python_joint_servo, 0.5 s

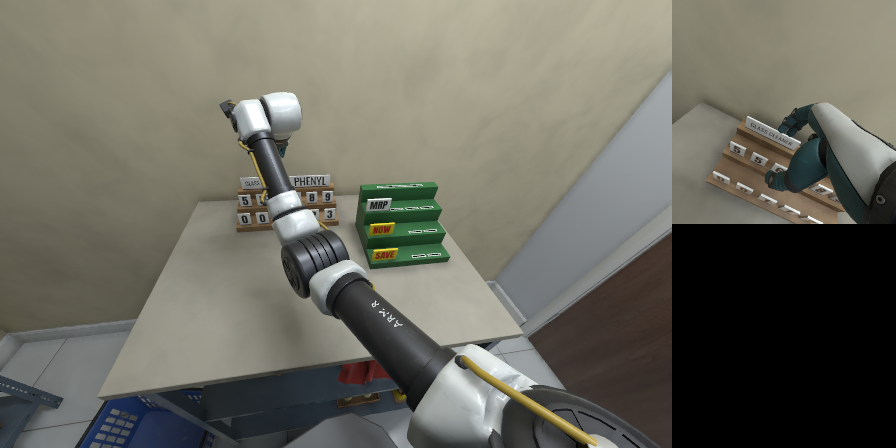R joints 75 -6 60 -5 -85 26, 747 -156 200, 15 25 -96, 95 -29 8, 60, tips 15 9 124, 24 82 125, 6 85 125, -10 40 66, -21 39 60. Torso joints 266. Base. Head -28 35. Camera 121 -44 513, 66 -38 -65, -47 -88 5
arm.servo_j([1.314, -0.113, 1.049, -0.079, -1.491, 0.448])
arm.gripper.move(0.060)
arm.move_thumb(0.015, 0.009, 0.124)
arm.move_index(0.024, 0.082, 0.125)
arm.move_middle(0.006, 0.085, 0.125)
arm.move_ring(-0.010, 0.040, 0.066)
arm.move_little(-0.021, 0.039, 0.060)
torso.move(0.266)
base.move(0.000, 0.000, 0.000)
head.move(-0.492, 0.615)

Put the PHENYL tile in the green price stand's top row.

arm.servo_j([1.272, -0.023, 1.112, 0.002, -1.501, 0.428])
arm.gripper.move(0.024)
arm.move_thumb(0.015, 0.028, 0.124)
arm.move_index(0.024, 0.066, 0.125)
arm.move_middle(0.006, 0.066, 0.125)
